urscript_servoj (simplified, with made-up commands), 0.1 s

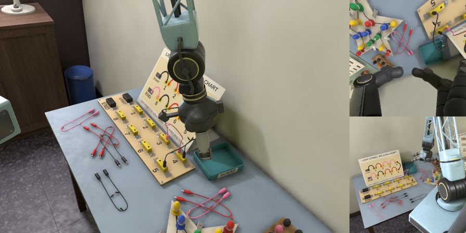R joints 31 39 -10 125 27 0 -94, 504 -401 241, 16 -26 -95, 87 49 1, 18, tips 0 -22 158, 30 125 157, 0 20 160, -30 125 157. Torso joints 707. Base. Camera -15 -559 751, 70 36 -61, 52 -85 9
servoj([0.5451, 0.6729, -0.1676, 2.1825, 0.4632, -0.0032, -1.6385])
rq_move(224)
set_thumb([0.000, -0.022, 0.158])
set_index([0.030, 0.125, 0.157])
set_middle([0.000, 0.020, 0.160])
set_ring([-0.030, 0.125, 0.157])
set_torso([0.707])
set_base([0.000, 0.000, 0.0000])

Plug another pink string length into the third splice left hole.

servoj([0.6776, 0.7328, -0.0740, 2.1040, 0.3124, 0.0490, -1.7713])
set_middle([0.000, 0.019, 0.160])
